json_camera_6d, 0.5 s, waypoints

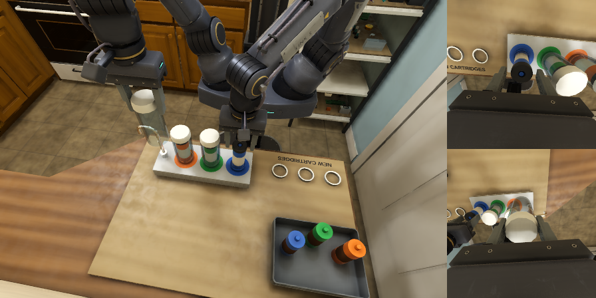R -167 -93 489, -1 58 81, -99 -12 8, 57. L 47 -14 627, -1 59 81, -99 -13 9, 58. Base. Camera 660, 1 -58 -81
{"right": {"position": [-0.167, -0.093, 0.489], "rotation": [-0.148, 0.802, -0.579, -0.989, -0.124, 0.081], "gripper": 0.057}, "left": {"position": [0.047, -0.014, 0.627], "rotation": [-0.156, 0.800, -0.579, -0.988, -0.130, 0.086], "gripper": 0.058}, "base": [0.000, 0.000, 0.000]}

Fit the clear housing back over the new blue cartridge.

{"right": {"position": [-0.167, -0.093, 0.489], "rotation": [-0.148, 0.802, -0.579, -0.989, -0.124, 0.081], "gripper": 0.047}, "left": {"position": [0.057, -0.048, 0.578], "rotation": [-0.154, 0.802, -0.578, -0.988, -0.131, 0.082], "gripper": 0.064}, "base": [0.000, 0.000, 0.000]}
